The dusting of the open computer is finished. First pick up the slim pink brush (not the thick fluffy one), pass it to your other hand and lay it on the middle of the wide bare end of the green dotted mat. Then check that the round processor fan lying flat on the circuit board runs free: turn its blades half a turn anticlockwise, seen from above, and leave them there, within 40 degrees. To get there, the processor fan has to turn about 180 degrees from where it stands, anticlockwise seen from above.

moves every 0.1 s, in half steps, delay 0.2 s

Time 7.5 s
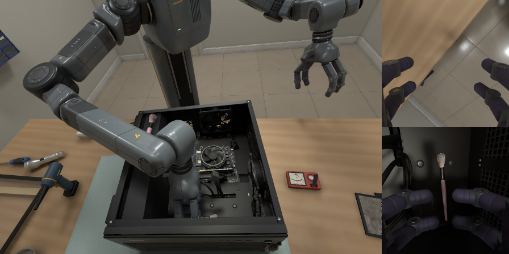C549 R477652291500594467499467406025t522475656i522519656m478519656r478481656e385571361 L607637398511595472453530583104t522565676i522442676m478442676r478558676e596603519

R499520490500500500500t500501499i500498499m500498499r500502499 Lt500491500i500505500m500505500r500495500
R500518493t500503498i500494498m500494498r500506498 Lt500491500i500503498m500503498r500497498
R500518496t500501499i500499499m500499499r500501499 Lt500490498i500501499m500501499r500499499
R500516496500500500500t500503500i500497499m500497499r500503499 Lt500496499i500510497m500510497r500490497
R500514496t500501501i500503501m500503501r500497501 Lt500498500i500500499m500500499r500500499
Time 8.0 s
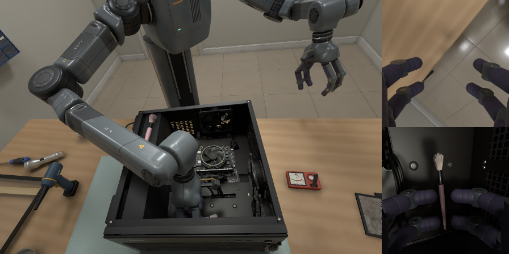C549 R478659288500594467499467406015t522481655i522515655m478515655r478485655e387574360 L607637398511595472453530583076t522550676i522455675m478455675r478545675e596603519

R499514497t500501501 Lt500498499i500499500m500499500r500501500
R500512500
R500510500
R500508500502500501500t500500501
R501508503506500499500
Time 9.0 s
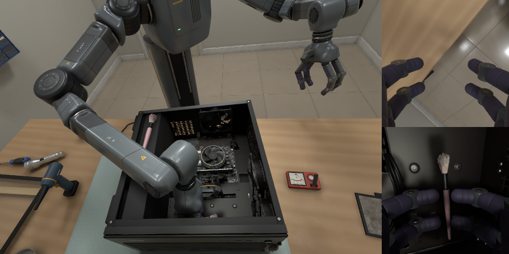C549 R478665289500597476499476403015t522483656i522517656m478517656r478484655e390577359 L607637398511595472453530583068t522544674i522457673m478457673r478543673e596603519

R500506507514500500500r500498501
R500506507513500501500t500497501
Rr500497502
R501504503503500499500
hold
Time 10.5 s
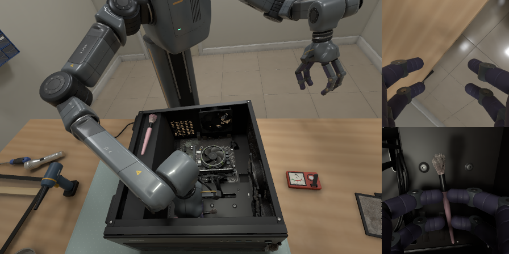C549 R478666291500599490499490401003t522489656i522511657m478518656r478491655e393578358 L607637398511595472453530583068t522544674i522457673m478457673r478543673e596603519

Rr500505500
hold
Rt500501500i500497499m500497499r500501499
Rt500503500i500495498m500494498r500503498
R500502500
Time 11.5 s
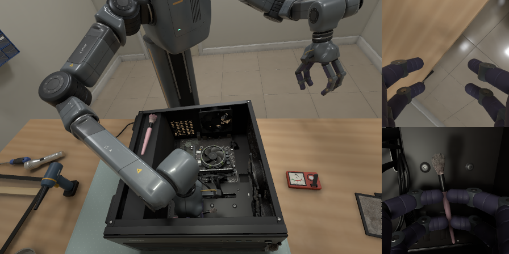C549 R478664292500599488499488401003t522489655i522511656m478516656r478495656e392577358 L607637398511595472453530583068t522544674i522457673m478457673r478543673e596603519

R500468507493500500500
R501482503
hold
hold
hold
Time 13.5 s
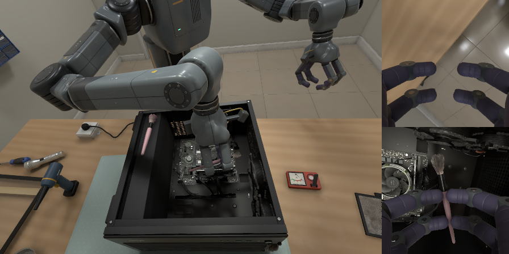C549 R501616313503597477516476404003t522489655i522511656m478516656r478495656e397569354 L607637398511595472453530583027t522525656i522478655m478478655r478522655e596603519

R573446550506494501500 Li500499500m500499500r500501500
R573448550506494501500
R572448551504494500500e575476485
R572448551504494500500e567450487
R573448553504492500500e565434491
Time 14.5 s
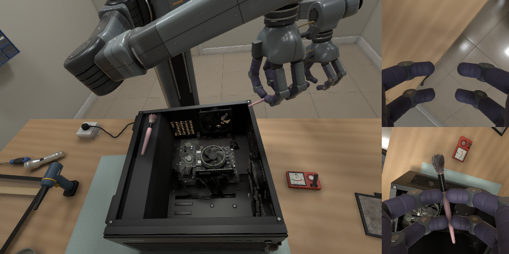C549 R545587343504599487530487406003t522489655i522511656m478516656r478495656e443550346 L607637398511595472453530583030t522525656i522476656m478476656r478525656e596603519

R574534551503490499500e566512515
R562560543503492499500
R549580535503492499500
R535594524503492499500
R524598518501494498500
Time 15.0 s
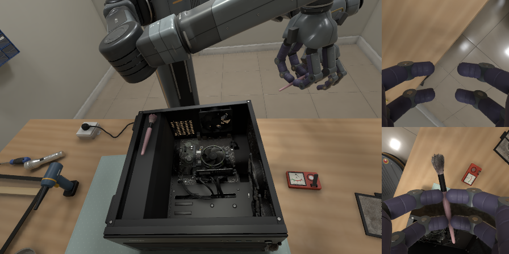C549 R565596358503600492538491408003t522489655i522511656m478516656r478495656e461553351 L607637398511595472453530583030t522525656i522475656m478475656r478525656e596603519

R516602512499494497500
R511602509
R509602508501496498500
R510600506500496500500
R510602506500496500500
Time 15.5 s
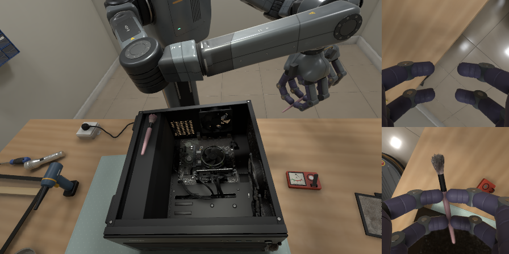C549 R571624362504600492543492410003t522489655i522511656m478516656r478495656e464565353 L607637398511595472453530583030t522525656i522475656m478475656r478525656e596603519

R509602508500494500500
R509598508
R508592505499496497500
R506584506499496497500
R505572503
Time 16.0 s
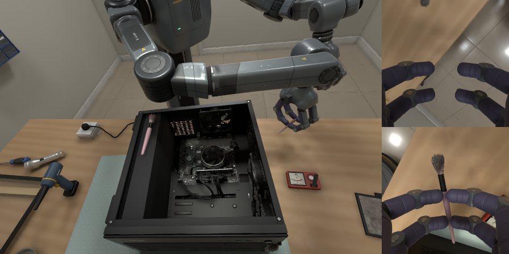C549 R573650364503600493546492412003t522489655i522511656m478516656r478495656e467574356 L607637398511595472453530583030t522525656i522475656m478475656r478525656e596603519

R505558503
R503546499
R500534500500498500500
R500524500
R500512500
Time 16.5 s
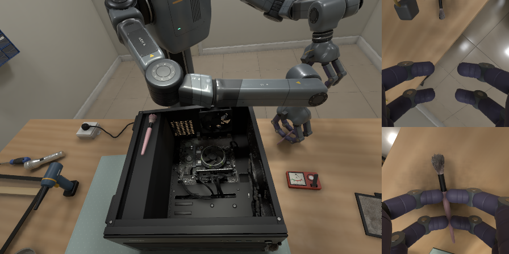C549 R575670365503600493548492413003t522489655i522511656m478516656r478495656e469582360 L607637398511595472453530583030t522525656i522475656m478475656r478525656e596603519

hold
hold
Rt500502499i500496498m500496498r500504498 L497502498
R500502500t500501500i500499500m500499500r500501500 L495502497
R500500500t500499500i500501500m500501500r500499500
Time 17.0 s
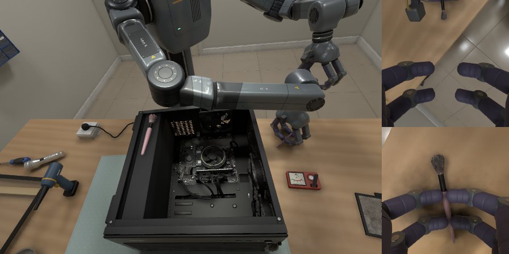C549 R575672365504600493549492413003t522489655i522511656m478516656r478495656e470583360 L607637398511595472453530583030t522525656i522475656m478475656r478525656e596603519

Rt500497500i500502500m500502500r500498500
R500494500t500496500i500504500m500504500r500496500
R500488500t500495500i500505500m500505500r500495500
R500474500t500488502i500512500m500512500r500482500
R497462501t500482502i500519500m500519508r500476500
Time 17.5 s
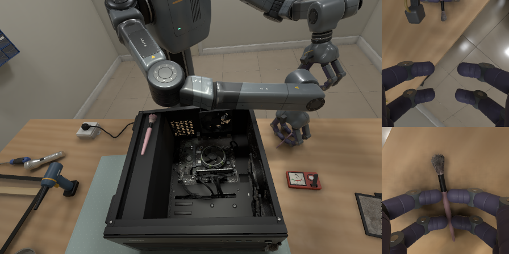C549 R575671365504600493549492413009t522485655i522513656m478519656r478492656e469582360 L606637398511595472453530583030t522525656i522475656m478475656r478525656e596603519

R494446501499500497500t500481509i500525514m500523520r500470514
R490432501t500477518i500522518m500520516r500476518 L500500500
R480416502498500496500t500483517m500510509
R471406501497500493500i500509508m500505503r500490508e456470473 L497500498
R462404505498500492500 L484506488500498500500
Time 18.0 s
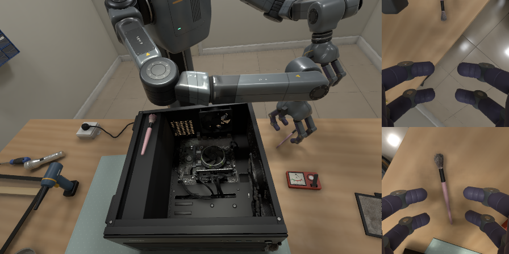C549 R574659365505600492549491413059t522462666i522540668m478545673r478461668e466577356 L606637398511595472453530583030t522525656i522475656m478475656r478525656e596603519

R455404505499500490500t500499500 L471514475500496500500
R453404504499500490500m500500501 L460520461500496500500
R453406504498498492500 L451526453500494500500e483530452
R454406507496498491500 L444530446500492500500e478536444
R452406505497500489500 L439532443499492502500e479528442
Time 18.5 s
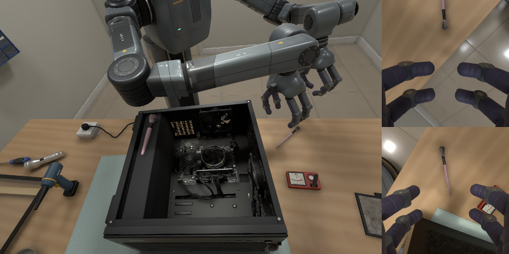C549 R562630366516598489547483414079t522451676i522549676m478550676r478451676e447566348 L599641391511595472450529582030t522525656i522475656m478475656r478525656e594608510

R445412506498500492500 L437530442499494502500e493508444
R439418507498500492500 L436532444499494502500e493504446
R439430507498500492500 L443530448499494502500e482514449
R442444506498500492500 L449526454497494501500e476518452
R452460505499498494500 L458520462498494499500e478516460
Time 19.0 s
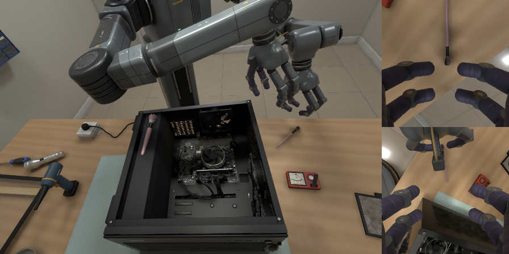C549 R548605368526596486546475415079t522451676i522549676m478549676r478451676e428559346 L582650375512596473444528578030t522525656i522475656m478475656r478525656e590613494

R465472504499498497500 L467518470
R483486501 L483510482
R494496501 L496502495499500502500
hold
hold
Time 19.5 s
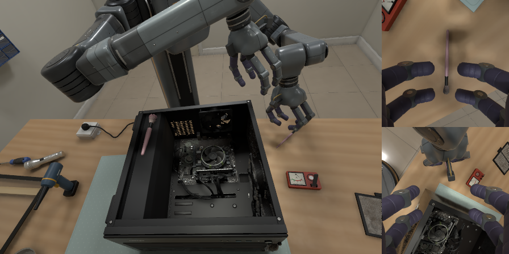C549 R538597368531594485545472415079t522451676i522549676m478549676r478451676e419557346 L573655367513596474442529576030t522525656i522475656m478475656r478525656e586615486

Ri500501500
Rt500494501i500506501m500506501r500495501 L500500500
Rt500486503i500518503m500518503r500482503
Rt500470501i500530501m500528501r500472501
Rt500470499i500531499m500527499r500473499
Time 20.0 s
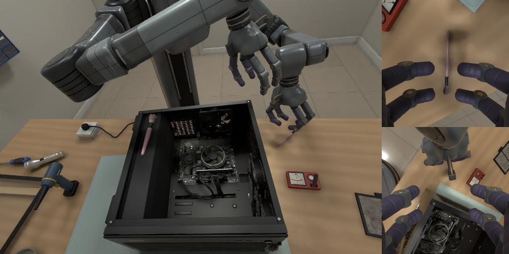C549 R538597368530594485545472415085t522448677i522552676m478552677r478448677e419557346 L573654367512596473442529576030t522525656i522475656m478475656r478525656e586615487

Rt500478497i500522497m500522497r500478497
Rt500490498i500511498
hold
Rt500497500
Rt500499500
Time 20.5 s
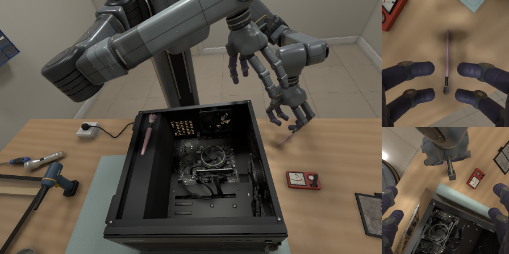C549 R538597368530594485545472415151t522414676i522587676m478586676r478414676e419557346 L573654367512596473442529576030t522525656i522475656m478475656r478525656e586615487

Rt500501500i500499500m500499500r500501500 Lt500499500i500501500m500501500r500499500
Rt500513500i500490500m500491500r500509500 L501508498503500499500
Ri500488500m500488500r500512500 L503518495508498503500t500495498i500506497m500506497r500494497e503492483
Rt500511500i500489500m500489500r500511500 L503526492511498505500t500496500i500504500m500504500r500496500e509482475
Rt500506500i500489500m500489500r500511500 L504532490513500506500t500497499i500505498m500505498r500495498e504484472
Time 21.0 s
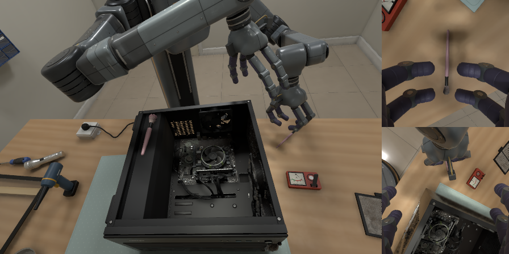C549 R538597369530594485545472415150t522416676i522585676m478585676r478416676e419557346 L574655367512596474442528576029t522524656i522476656m478476656r478524656e586615486

Rt500505500i500489500m500489500r500511500 L506532490514500504500t500494498i500510496m500510496r500490496
Rt500504500i500489500m500489500r500511500 L505532492514500504500t500501500i500501500m500501500r500499500
R500498500t500506500i500496500m500496500r500504500 L504532493513500506500t500497500i500505499m500505499r500495499
Rt500507500i500496500m500496500r500504500 L504532493510498504500t500502502i500495503m500495503r500505503
Rt500501500i500499500m500499500r500501500 L503528495506498501500
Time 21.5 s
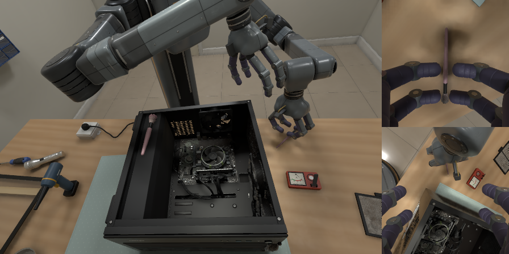C549 R538597368530594485545472415115t522430676i522565676m478565676r478436676e419557346 L575665365508599488440514579015t522519654i522484653m478484653r478516653e585612477

Rt500499500i500492500m500492500r500508500 L502526497
Rt500501500i500498500m500498500r500502500 L501520498i500498501m500498501r500502501
L500516500
Rt500507500i500494500m500495500r500505500 L500510500
Rt500503500i500501500m500501500r500499500 Lt500500501
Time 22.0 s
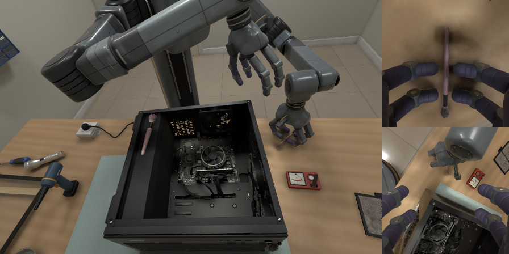C549 R538597368530594485545472415107t522434676i522560676m478559676r478441676e419557346 L576672364506599492439510579020t522519656i522481655m478481655r478519655e584612475

Rt500503500i500496500m500496500r500503500
Rt500500499i500504500m500504500r500496500 Lr500501501
Rt500501500i500500499m500499500r500500499 L500504500500500500500
Rt500509500i500492500m500492500r500509500 L500506500t500496501i500505500m500505500r500496501
Rt500513500i500488500m500489500r500512500
Rt500512500i500488500m500489500r500512500 Lt500496501r500496501
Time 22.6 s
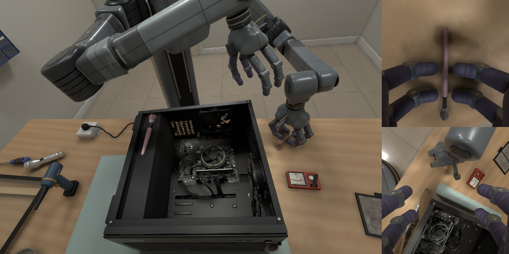C549 R538597369530594485545472415097t522441676i522558676m478557676r478442676e419557346 L576672364506600492439510579018t522518655i522481656m478481656r478519655e584613475

Rt500507500i500495500m500495500r500505500 Lt500497501i500505500m500505500r500496501
Ri500496500m500495500r500504500 Li500505500m500505500r500496501
Ri500497500r500503500 Lt500498501r500496501
Rt500505499i500491499m500491499r500509499 Lt500497501i500505500m500505500r500496501
Rt500502500i500497500m500497500r500503500 Lt500497500i500505500m500499500r500501500
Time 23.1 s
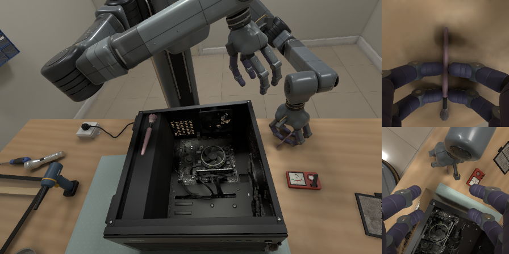C549 R538597369530594485545472415073t522453676i522546676m478546676r478454676e419557346 L575672364506600492439510579005t522513655i522489656m478488656r478512655e584613475

Ri500501500m500501500r500499500 Lt500501500i500501500m500501499r500500501
Lt500500499i500502498m500504498r500497499
Rt500499500 Lt500498499i500504497m500506497r500495498
Lt500498499
Rt500501500i500499500m500499500r500501500 Lm500504498
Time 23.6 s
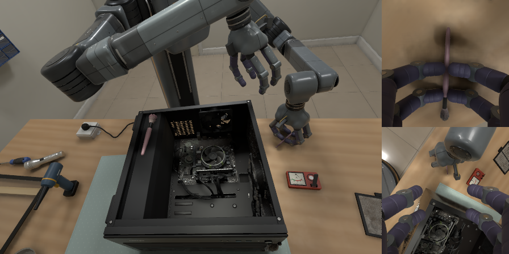C549 R538597368530594485545472415070t522455676i522544676m478545676r478456676e419557346 L575672364506599492439510579002t522512655i522491656m478489656r478512655e584613475

R504498498501504498500t500510500i500491500m500491500r500509500 L502500501
R509496494505510496500t500512500i500488500m500488500r500512500 L501492503497500501500
R511492493507514497500t500512500i500488500m500488500r500512500 L501478503494500501500e503506514
R511490493507516497500t500502500i500497500m500497500r500503500 L501464506492498502500e506504518
R514488490508518495500t500506498i500492498m500492498r500508498 L500454507492494505500e508498517
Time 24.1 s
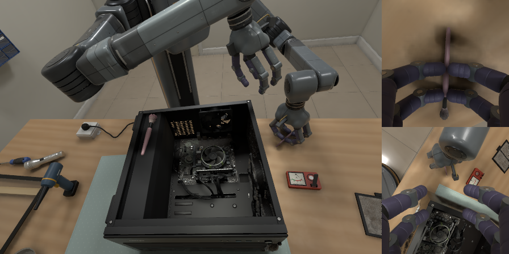C549 R539596367531594486539474412049t522466676i522535676m478535676r478466676e420557346 L575670364506599490439511578002t522511655i522491656m478490656r478511655e584613476

R515488488510520495500t500501500i500499500m500498500r500501500 L499446506492490509500e508496514
R516488489510522495500t500505499i500494499m500494499r500506499 L495448504493484515500
R517486487510522495500t500501501i500499501m500500501r500500501 L494456501496480518500
R517486487510522495500t500502500i500496500m500496500r500504500 L494458499498478522500
R517486487510524495500t500499501i500501501m500500501r500499501 L494456499497476524500
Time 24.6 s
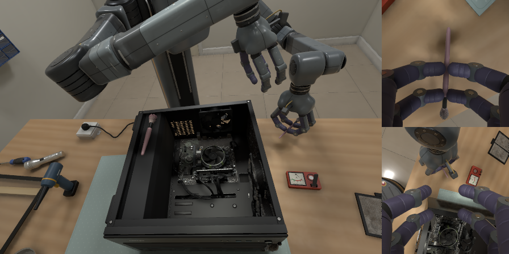C549 R544592364532594489520482404038t522471675i522529675m478529675r478471675e423557346 L574657365497599483429510570002t522511655i522491656m478490656r478511655e586613480

R517488487510524495500m500501500 L493454500497476524500
R517486487509522494500m500502500 L493454500497476524500e490510501
R516486486509522494500 L493456500497474524500e488512500
R516486486510522495500 L493456500497474524500e492512502
R517486487510522495500 L494454499497476524500e492510502
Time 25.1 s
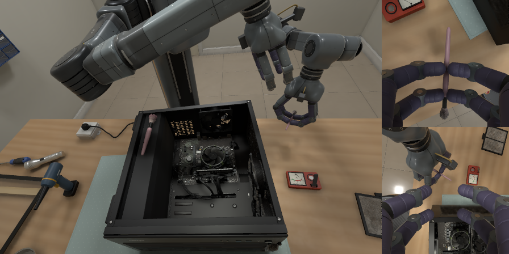C549 R548589361535593490499490401040t522470676i522529676m478529676r478471676e425557346 L572645365481596478415495553002t522511655i522491656m478489656r478511655e585614480

R519486488510524495500 L493456500497476524500
R516486489510524495500 L493456500497474524500
R516486489510522495500 L493456500497474524500
R517486487509522494500 L493456500497476524500
R517488487509522494500 L491456499497476524500e483516504
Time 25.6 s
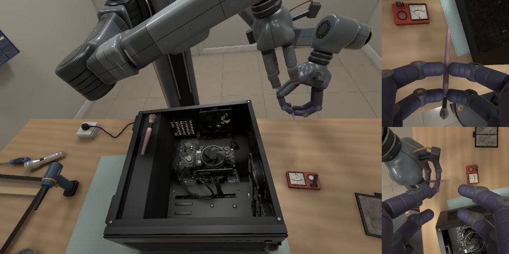C549 R554585357537592492474502403040t522470676i522529676m478530676r478471676e429556346 L570631364465588467408473528002t522511655i522491656m478489656r478511655e582618482

R517486487510522495500 L491456499497474524500e480518502
R517486487511524493500 L492456502497474524500e482516506
R520484487511524493500 L492456502497476524500e482516506
R525480483510522495500 L491456499497476524500
R530476478510522495500 L491456499497476524500
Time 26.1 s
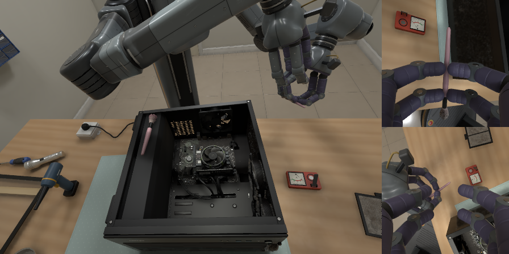C549 R559581353541591493454514412040t522470676i522529676m478530676r478471676e433556346 L567618364455577455412453507002t522511655i522491656m478489656r478511655e577622483

R534476476510522495500 L493456500495476523500
R538478477510522495500 L492460502495476523500
R542478474512522496500 L492460502496478521500e476516501
R536492484509518496500 L493466500497480520500
R521518501505512496500 L494470499498482515500
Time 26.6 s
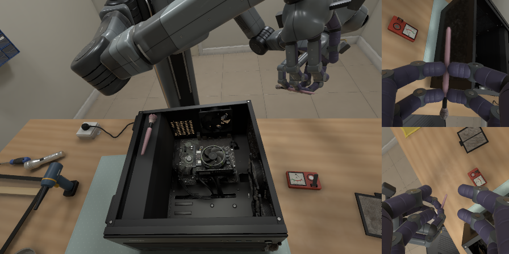C549 R569574347543590494437526427040t522470676i522529676m478530676r478470676e442554346 L565606364451565441425434490002t522511655i522491656m478489656r478511655e572626484

R508536514502506497500 L493476500499486513500
R500538519501504498500 L493480500498490511500
R498534518 L497488501499494506500
R498530518 L500496500
R500520512 L500500500
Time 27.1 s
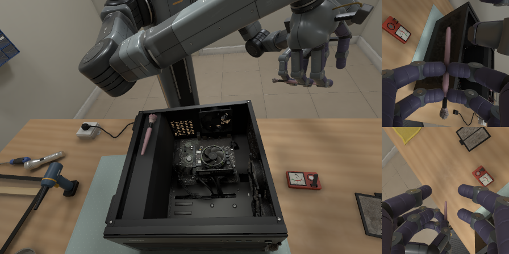C549 R572581349544589494433529432040t522470676i522529676m478530676r478470676e443556346 L563600363452558434435426482002t522511655i522491656m478489656r478511655e569628485

hold
R497502501
hold
Rt500502500i500499500m500499500r500501500
R503504499t500506500i500495500m500495500r500505500
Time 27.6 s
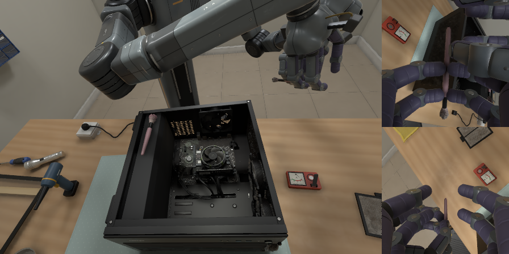C549 R572585351544589494433529432040t522470676i522529676m478530676r478470676e442558346 L563599363452558434435426482002t522511655i522491656m478489656r478511655e568628485

R506512499
R508518498499502497500t500506500i500495500m500495500r500505500
R508520498t500506500i500495500m500495500r500505500
R507516500498502499500t500506500i500495500m500495500r500505500
R506510499498502499500t500506500i500495500m500495500r500505500
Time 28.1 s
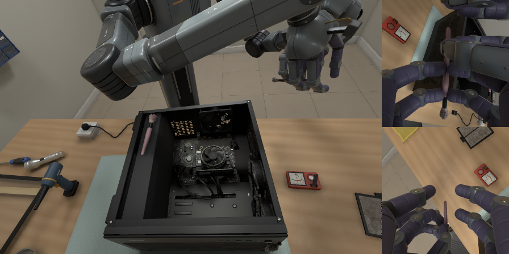C549 R573589351545589494433529432026t522478676i522524676m478524676r478476676e442560346 L563599363452558434435426482002t522511655i522491656m478489656r478511655e569628485

R504506500t500506500i500495500m500495500r500505500
Rt500506500i500495500m500495500r500505500
Rt500506500i500495500m500495500r500505500
Rt500506500i500495500m500495500r500505500
Rt500506500i500495500m500495500r500505500
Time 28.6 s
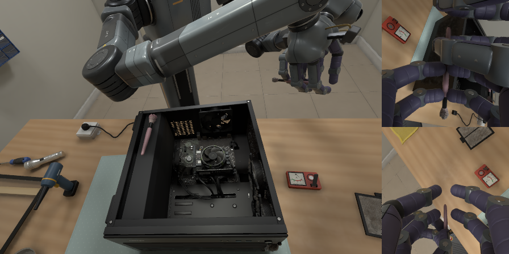C549 R574590351546589493432529433009t522488676i522516676m478517676r478484676e443560347 L563599363452558434435426482002t522511655i522491656m478489656r478511655e569628485

Rt500505500i500495500m500495500r500505500
Ri500495500m500495500r500505500
Ri500495500m500495500r500506500
Rt500502499i500498499m500498499r500502499 Li500504497m500503499r500495497
Rt500506498i500493497m500493497r500507497
Rt500505498i500495497m500495497r500505497
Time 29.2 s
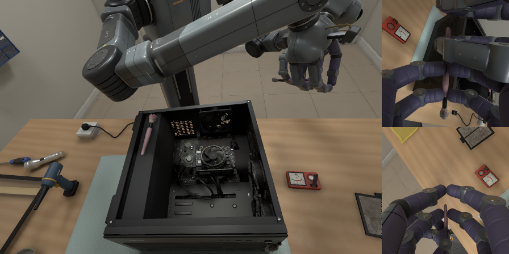C549 R574590351546589493432529433000t522493677i522510677m478511677r478489677e442560347 L563599363452558434435426482002t522511655i522491656m478490656r478511655e569628485

Rt500504498 L499498502t500499500i500502499m500502500r500498499
L501496503t500501500i500499500m500500499r500501500
Ri500495498 L502496504t500502500i500498500m500498500r500502500
Rt500503498i500496498 L504496505t500503500i500497500m500497500r500503500
L506496506t500505500i500493500m500494500r500505500
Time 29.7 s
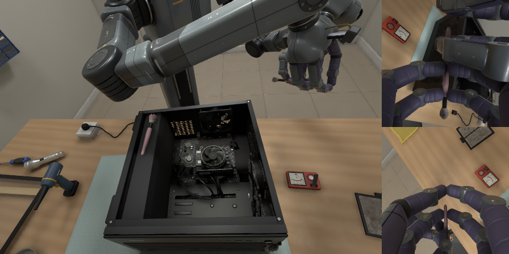C549 R574590351546589493432529433000t522495676i522510676m478511676r478489676e442560347 L563599364452558434435426482002t522512655i522490656m478489656r478512656e569628485

L506494509t500513501i500486500m500487500r500513500
Rt500502499 L505490510t500519502i500479501m500480501r500520502
L505490510t500519509i500474515m500474515r500525516
R489500498 L507490511t500525519i500474520m500474520r500527520
R476500492500504500500 L507488511t500527517i500472516m500472516r500522514e501500498
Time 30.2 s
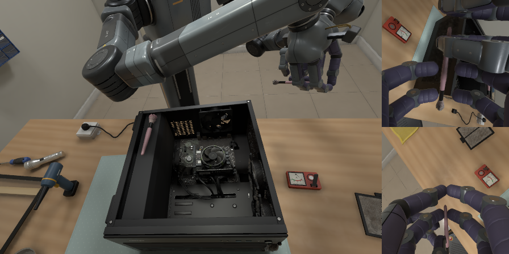C549 R574590351546589493432529433000t522494675i522510676m478511676r478489676e442560347 L565597366452558434435426482036t522529657i522473657m478473657r478527657e570628486

R460498489499506502500i500497499 L502488508r500518506
R444496484500508504500 L496492507503500499500r500511502
R428496479500510504500 L489494503504500498500t500503500m500496500
R414496475500512504500 L481496500505500496500t500502500
R405496474501512506500 L476498497506500494500t500501500i500499500
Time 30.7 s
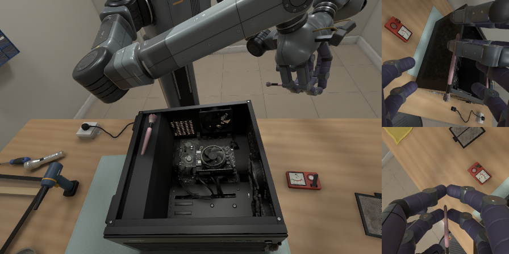C549 R566590348544589490429528436000t522494675i522510676m478511676r478489676e435560346 L566595368452558434435426482097t522558676i522442676m478442676r478557675e570627486

R402496472501512506500 L477496495505500496500
R402498472500514507500 L474498493505500496500
R402496472500514507500t500502499 L469502490505500496500
R402494472500514507500 L465506488505500496500e493498481
R401494469500514507500 L465506485506500494500e491498480
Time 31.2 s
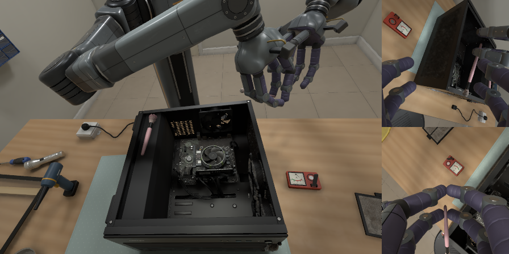C549 R540589340539591485420525445000t522494675i522510676m478511676r478489676e413559348 L559594367455564437432430478100t522560676i522441676m478441676r478560676e572626483

R401496469500514507500 L463506484506500494500e495496481
R400498471500514507500 L465506485505500496500
R402496472501514506500 L465506485505500496500
R405494471501514506500 L463506487506500494500
R403496470500514507500 L463508487506500494500
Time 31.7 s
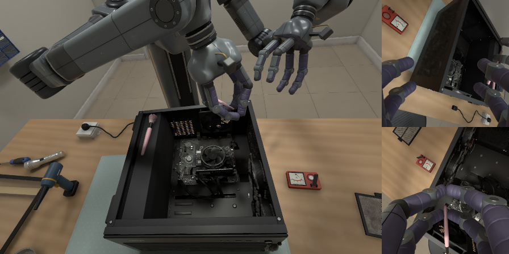C549 R512588332531593480412520456000t522494676i522510676m478511676r478489676e390557356 L550596363458569441429434475100t522560676i522441676m478441676r478560676e571625478

R403496470500512507500 L465506485505500496500e491496476
R402496472500514507500 L465506485507500497500e488496474
R402496472500514507500 L463506484506500494500
R403496470500514507500 L463506484506500494500
R403496470501514506500 L465508485505500496500
